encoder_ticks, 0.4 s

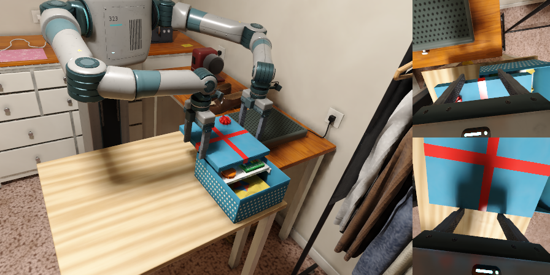R joints 84 19 -92 92 -96 87 -4, 615 -38 154, -1 -1 -100, 97 -23 -1, 98. L joints 86 35 -93 86 86 -84 -51, 676 217 157, -1 1 -100, 97 -23 -1, 99. Torso joints 752. Base. Camera 1178 -658 765, -53 64 -56, 71 69 12
2999,2263,1006,3091,956,3042,2004,98,3022,2443,985,3030,3032,1088,1465,99,752,0,0,2048

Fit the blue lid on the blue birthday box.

2999,2229,1014,2925,959,3024,1877,98,3012,2349,1002,2831,3038,1093,1355,99,752,0,0,2048
